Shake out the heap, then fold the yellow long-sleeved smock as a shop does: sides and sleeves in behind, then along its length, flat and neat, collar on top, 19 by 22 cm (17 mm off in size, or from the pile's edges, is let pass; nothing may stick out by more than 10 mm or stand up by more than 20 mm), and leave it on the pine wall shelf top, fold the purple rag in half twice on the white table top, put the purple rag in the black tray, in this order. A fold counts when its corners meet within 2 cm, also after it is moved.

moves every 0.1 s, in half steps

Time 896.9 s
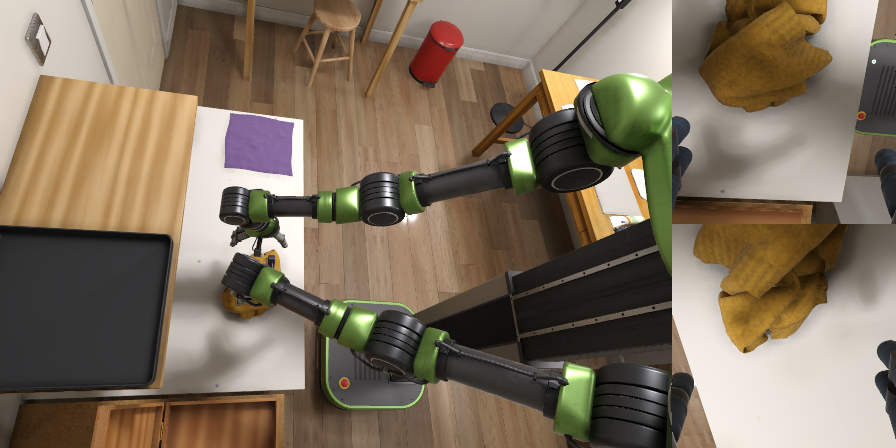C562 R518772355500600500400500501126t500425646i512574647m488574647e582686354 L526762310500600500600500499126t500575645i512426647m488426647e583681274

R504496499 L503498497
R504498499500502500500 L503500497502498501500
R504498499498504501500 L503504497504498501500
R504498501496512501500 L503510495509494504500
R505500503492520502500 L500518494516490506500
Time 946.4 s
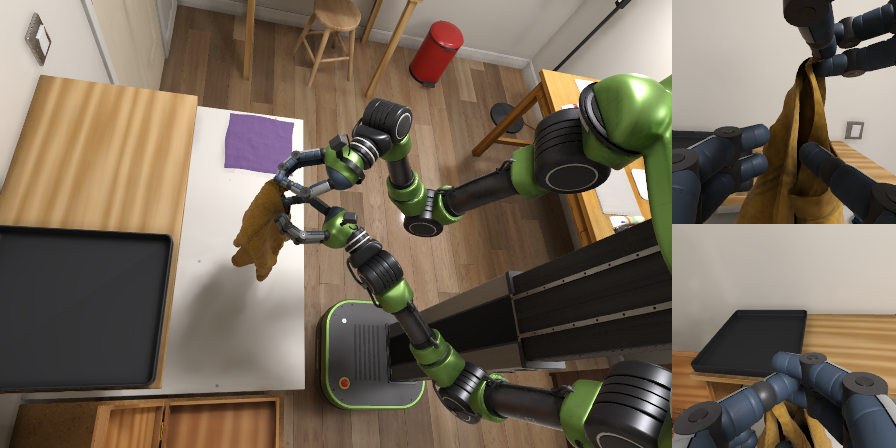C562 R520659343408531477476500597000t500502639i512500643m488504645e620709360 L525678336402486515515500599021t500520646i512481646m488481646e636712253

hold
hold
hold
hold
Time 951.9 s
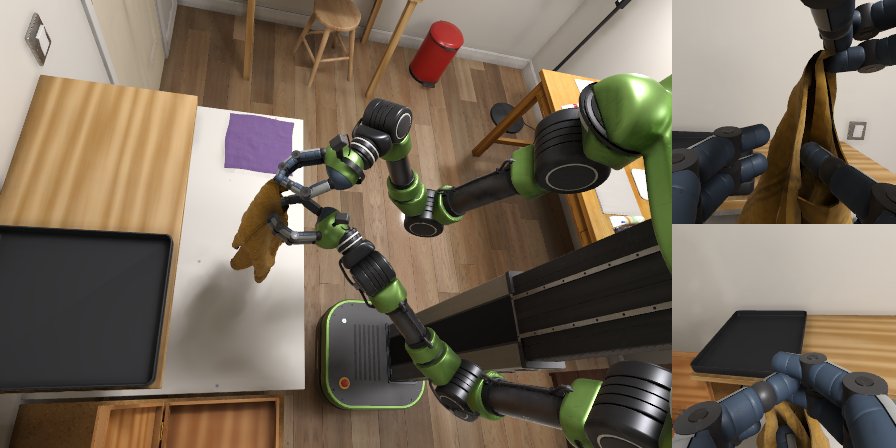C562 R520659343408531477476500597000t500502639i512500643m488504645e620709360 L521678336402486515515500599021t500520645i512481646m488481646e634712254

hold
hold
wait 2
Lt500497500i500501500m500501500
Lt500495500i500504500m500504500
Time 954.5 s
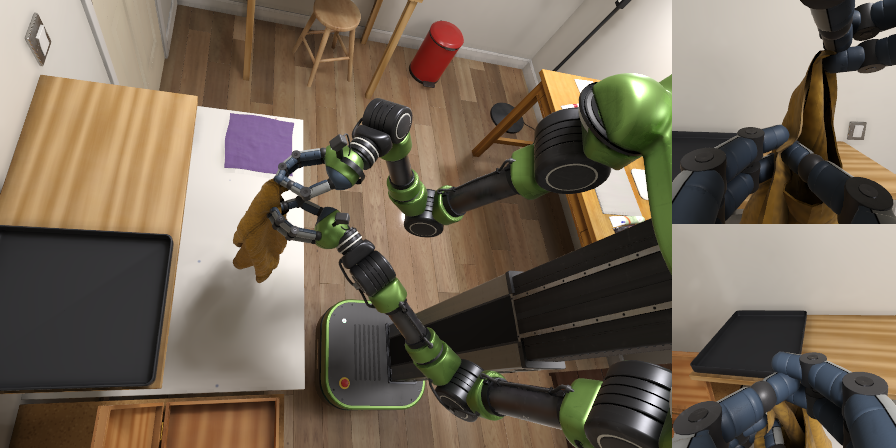C562 R520659343408531477476500597000t500502639i512500643m488504645e620709360 L521678336402486515515500599000t500506647i512495647m488494648e634712254

hold
L503500503
hold
hold
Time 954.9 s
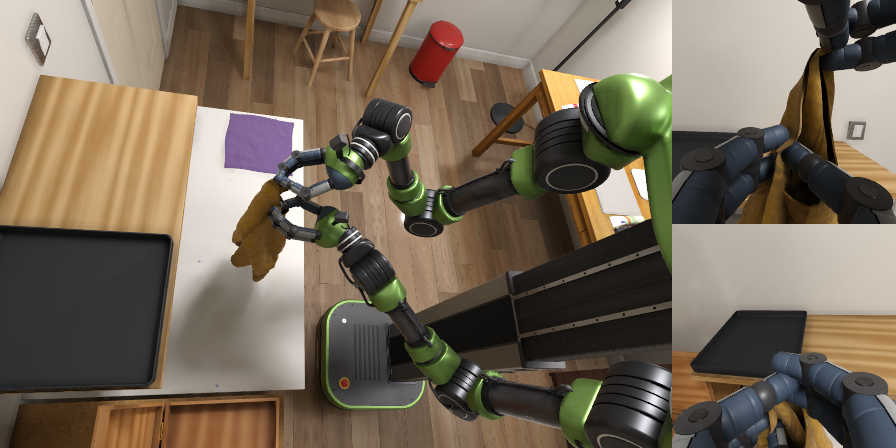C562 R520659343408531477476500597000t500502639i512500643m488504645e620709360 L521679337402486515515500599000t500506647i512495647m488494648e634712254

L504498501
L504500501
L502500501
L502500501
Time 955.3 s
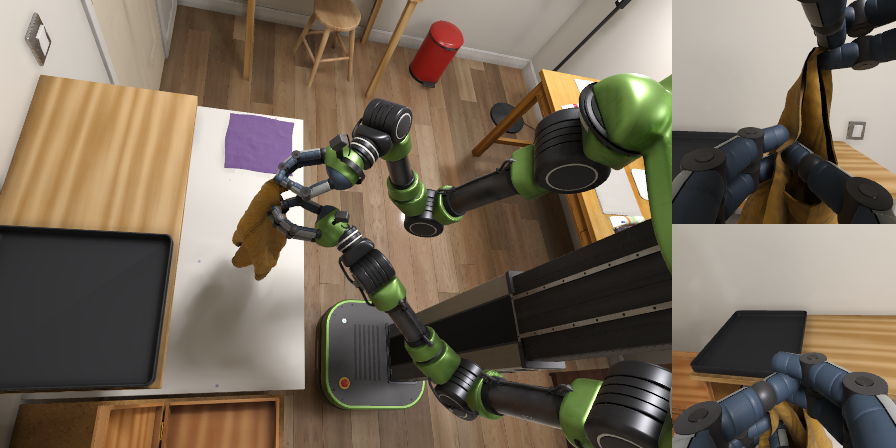C562 R520659343408531477476500597000t500502639i512500643m488504645e620709360 L521679337402486515515500599000t500506647i512495647m488494648e634712255

hold
hold
hold
hold
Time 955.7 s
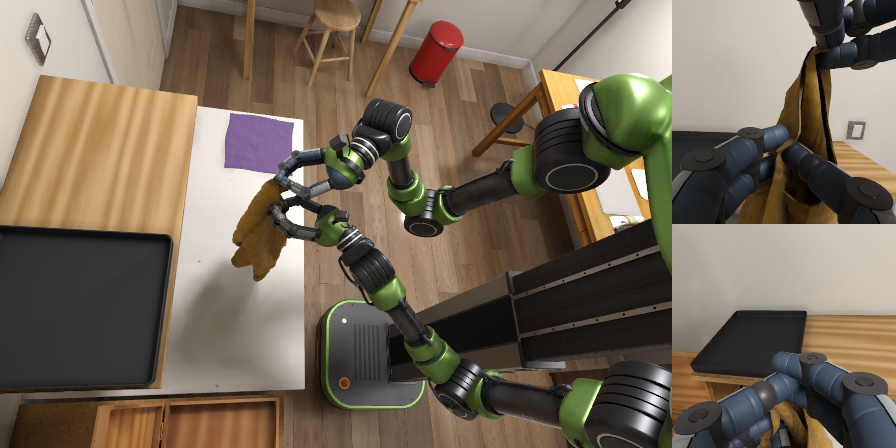C562 R520659343408531477476500597000t500502639i512500643m488504645e620709360 L521679338402486515515500599000t500506647i512495647m488494648e634712255

hold
hold
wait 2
L503498495499502498500
R503498497500498500500 L502496493499506496500
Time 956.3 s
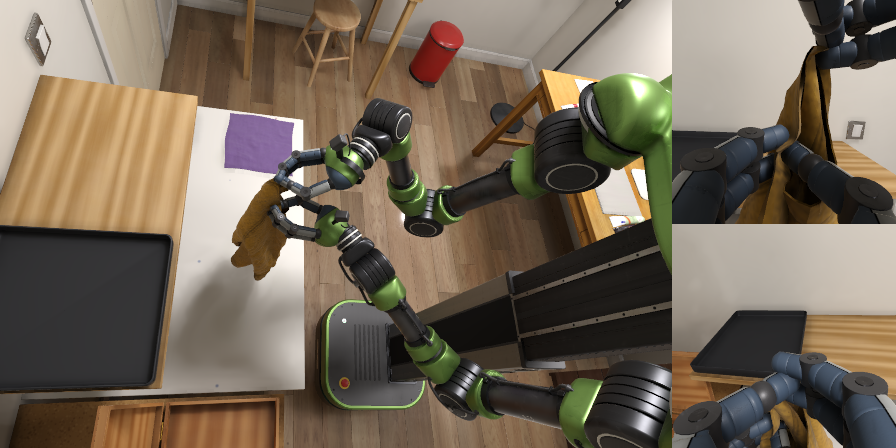C562 R520659343408531477476500597000t500502639i512500643m488504645e620709360 L521679337402486516516500599000t500506647i512495647m488494648e634712255

L503494487498514494500
R503498497500496500500 L503490481498520492500
L501486475497526490500
R501498498500496500500 L503482472495532489500
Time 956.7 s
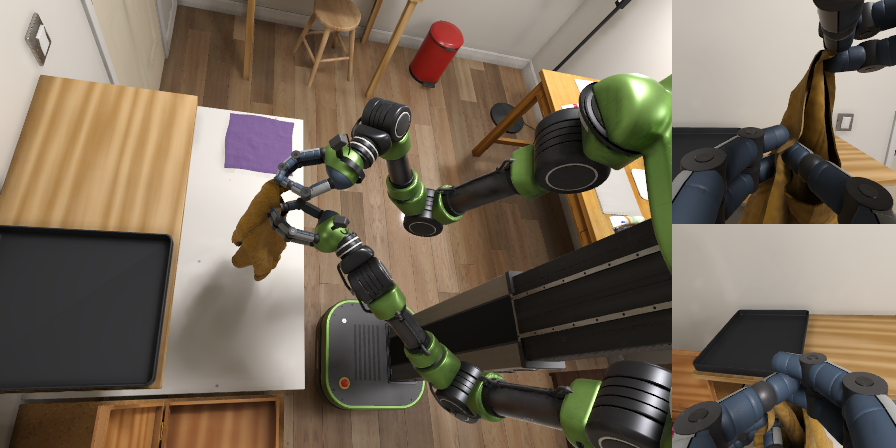C562 R520659343408531475474500597000t500502639i512500643m488504645e620709360 L521678335404491525525500597000t500506647i512495647m488494648e634712253

R502498499500496500500 L503482472495536489500
R502500499500496500500 L503480472495536489500
R502500501501496502500 L501478475497536488500
R502502499501496502500 L501476475496536487500
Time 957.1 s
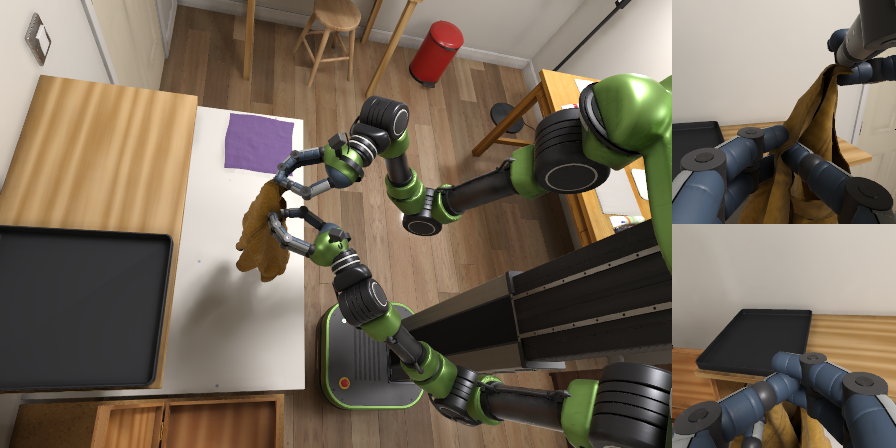C562 R520659343409531473472500596000t500502639i512500643m488504645e619708361 L521676331410498544544501590000t500506646i512495647m488494647e632712251

R502502499500496500500 L502474477494536487500
R502502499500496500500 L502474477492536488500
R502500499500494500500 L500474479490534488500
R502502501 L499474482488534487500
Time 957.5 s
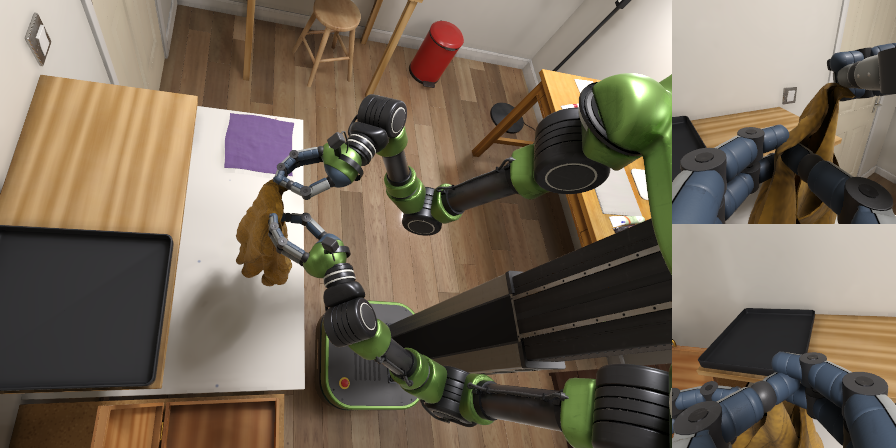C562 R520659343410531471469501595000t500502639i512500643m488504645e619708361 L521672328421506561561500579000t500505646i512495647m488494647e625710252

R502502501500494500500 L499472482486534487500
R502502501500494500500 L499470482486534487500
R502502501 L500468484486534487500
R502504501501494502500 L500466485486534487500
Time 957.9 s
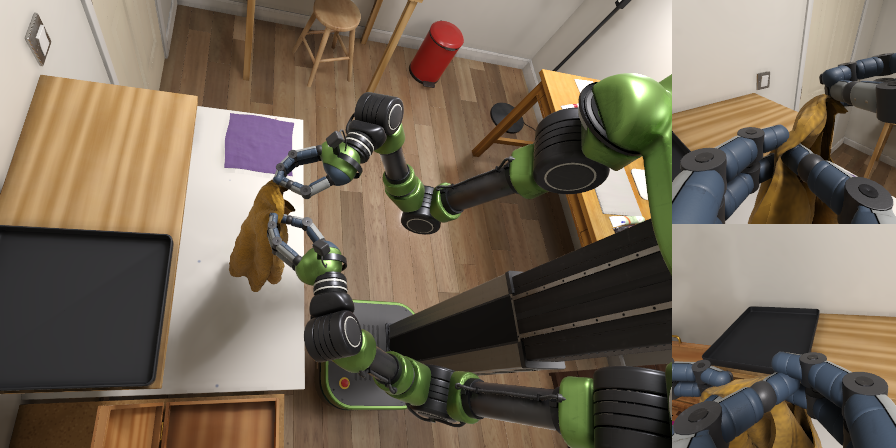C562 R520660343411531468466501594000t500502639i512500643m488504645e618708362 L521668326435517574576500566000t500505646i512495648m488494647e613706253

R501504502 L500468485487532489500
R501504502500496500500 L501470487487528491500
R502502501500496500500 L502476491490520492500
L502482493494514493500
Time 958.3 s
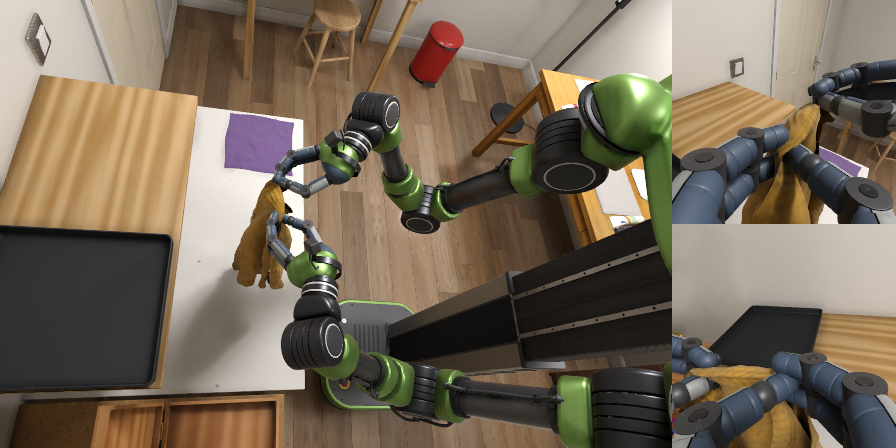C562 R520661344411531466464501593000t500502639i512500643m488504645e618708362 L521663325449526582585500552000t500505646i512495648m488494647e601701253

R504500499 L503488495497508497500
hold
hold
hold
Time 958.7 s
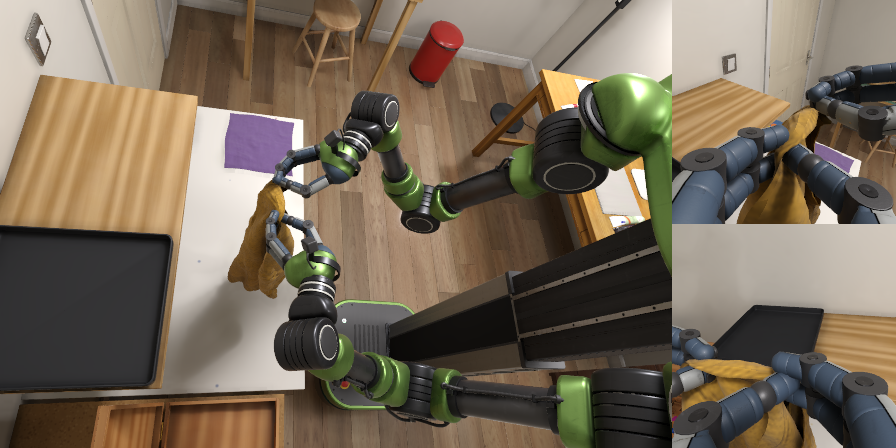C562 R520661344412531465463501593000t500502639i512500643m488504645e618708362 L521662324453528584587499549000t500505646i512495648m488494647e599699254

hold
hold
hold
R503496497
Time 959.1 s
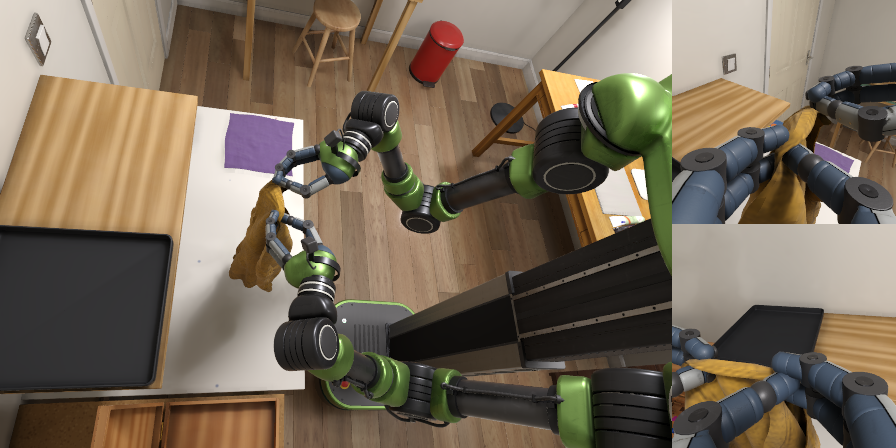C562 R520661344412531465463501593000t500502639i512500643m488504645e618708362 L521662324453528584587499549000t500505646i512495648m488494647e599699254

hold
hold
hold
hold
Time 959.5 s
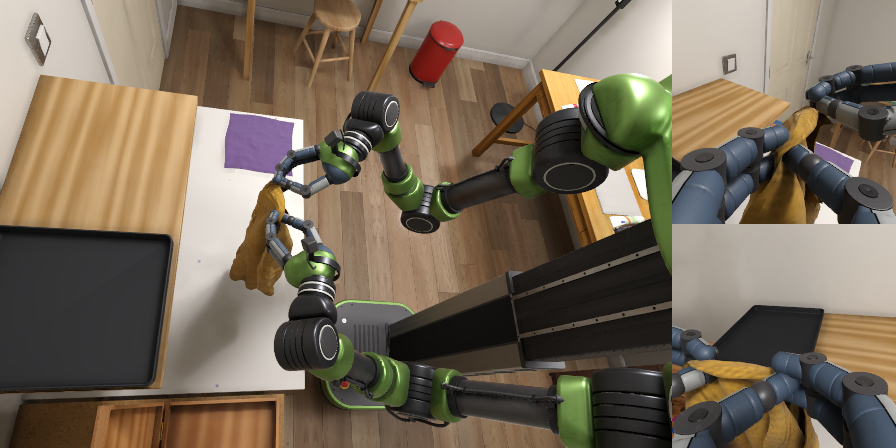C562 R520661344412531465463501593000t500502639i512500643m488504645e618708362 L521662324453528584587499549000t500505646i512495648m488494647e599699254

hold
Rt500515490i500486492
Rt500505497i500496497m500491494
Rt500485504i500513502m500509500
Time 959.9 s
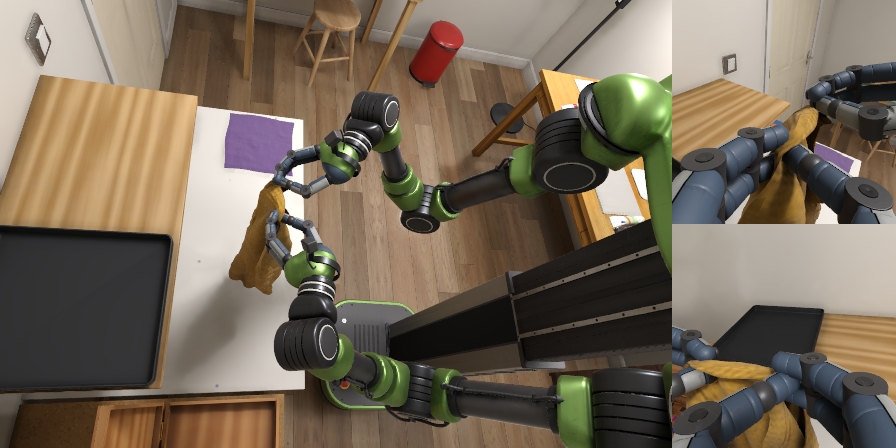C562 R520661344412531465463501593000t500502639i512501643m488504645e618708362 L521662324453528584587499549000t500505646i512495648m488494647e599699254

Rt500473506i500523503m500520501
Rt500472507m500521502
Rt500471506i500515502m500521501
Rt500490501m500509500
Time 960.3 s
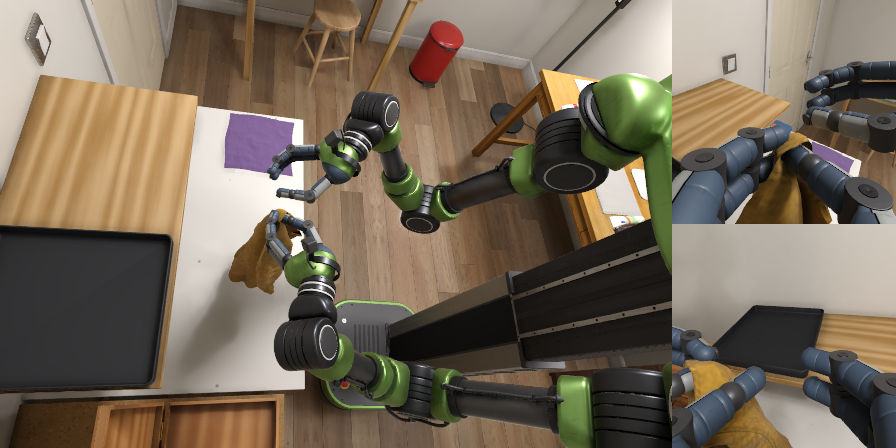C562 R520661344412531465463500593030t500475645i512522646m488523647e618708362 L521662324453528584587499549000t500505646i512495648m488494647e599699254

Rt500498500m500502500
Rt500503500
hold
hold
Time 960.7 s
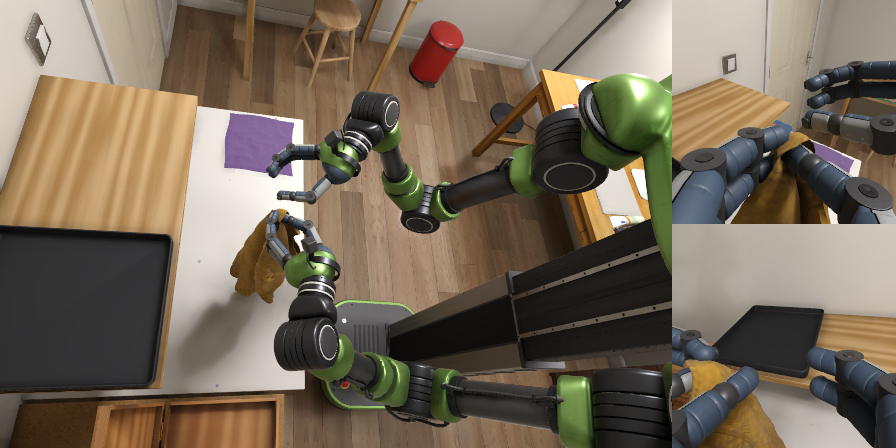C562 R520661344412531465463501593034t500473646i512525646m488525647e618708362 L521662324453528584587499549000t500505646i512495648m488494647e599699254

hold
hold
hold
hold
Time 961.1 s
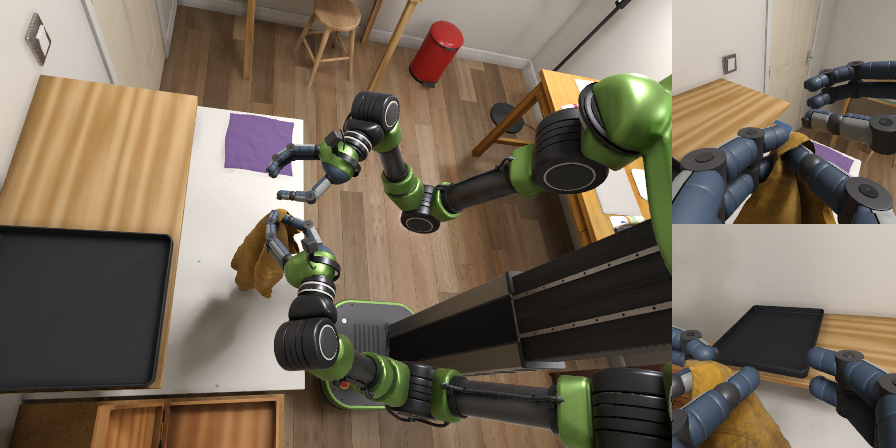C562 R520661344412531465463501593034t500474646i512525646m488525647e618708362 L521662324453528584587499549000t500505646i512495648m488494647e599699254

hold
R507496504t500495500i500505500m500505500
R512492513501500502500 L502496499
R522488527499500504500 L501492498
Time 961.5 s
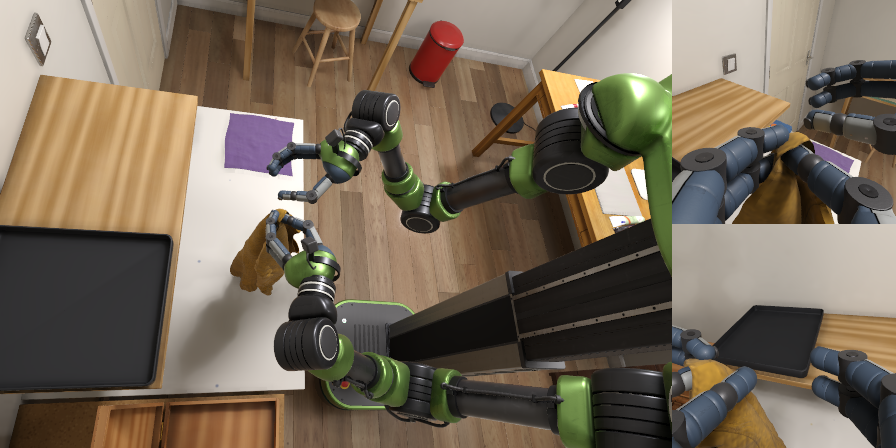C562 R520661344411531465463500593040t500471646i512528647m488528647e618708363 L521662324453528584587499549000t500505646i512495648m488494647e599699254

R530484540498500507500i500502500 L501486496
R539486549496500509500 L500482494
R545490556496500509500 L502478493
R545498556496498509500 L500474494
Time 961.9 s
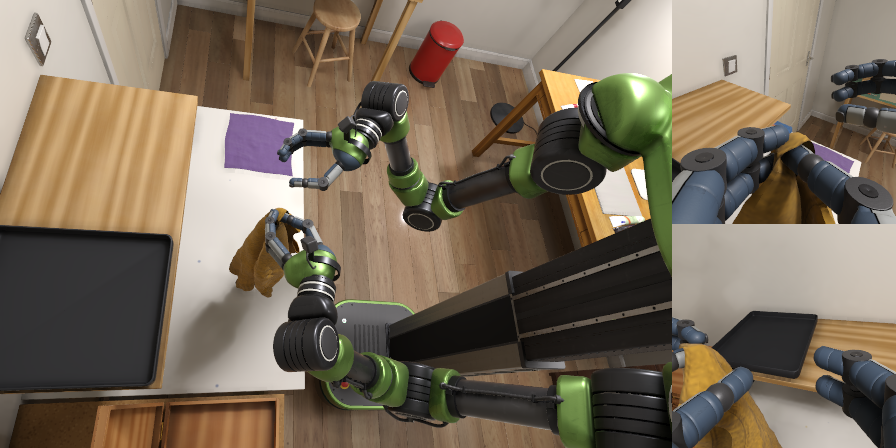C562 R526659352410526464463500593043t500469646i512530647m488530647e622709365 L520660324453528584587499549000t500505646i512495648m488494647e598699254

R544506554495496512500 L500470492502502501500
R541520549495496512500 L500468492
R538536548495494512500 L497468490502504501500
R537552544495494512500 L497466490502504501500
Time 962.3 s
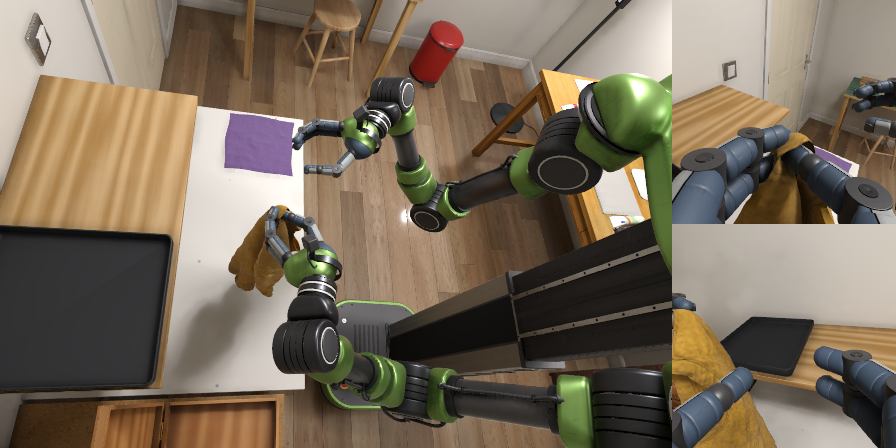C562 R532661361410519462461500592043t500469646i512530647m488530647e629710365 L520655323454527584588499548000t500505646i512495648m488494647e595697254

R536566540495494512500 L497464490
R532572535496496509500 L500464492502502501500
R526572528496496509500 L500466494503502503500
R520558519498496507500 L500472494
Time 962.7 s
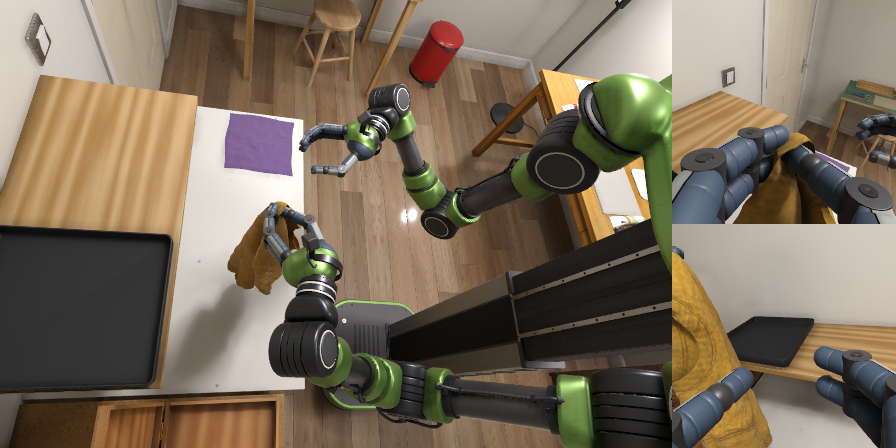C562 R537672367410513458458500591043t500469646i512530647m488530647e637712362 L519649322455525586588499547000t500505646i512495648m488494647e591694253

R514544513 L501480496502502501500
R510524506
hold
R504502499500500500500
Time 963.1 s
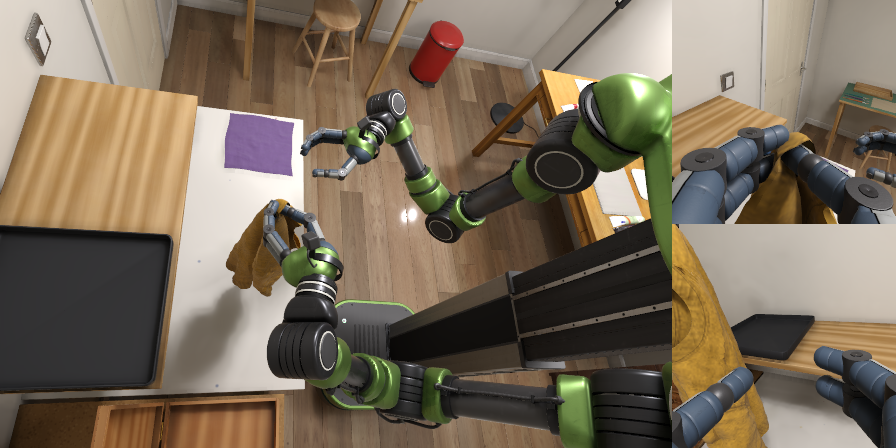C562 R539678369410511457457500590043t500469646i512530647m488530647e640713360 L519647322455524586589500546000t500505646i512495648m488494647e590693253

L503498497
hold
hold
hold
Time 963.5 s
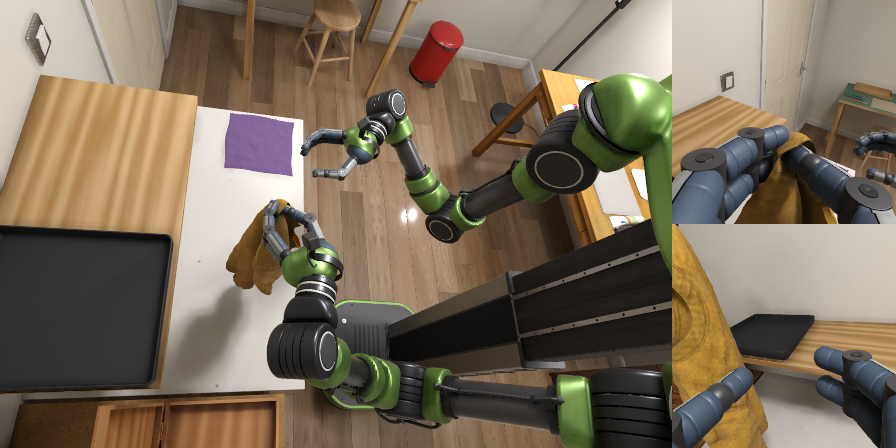C562 R539678369410511457457500590043t500469646i512530647m488530647e640713360 L519647321455524586589499546000t500505646i512495648m488494647e590693253

hold
hold
hold
R503498497
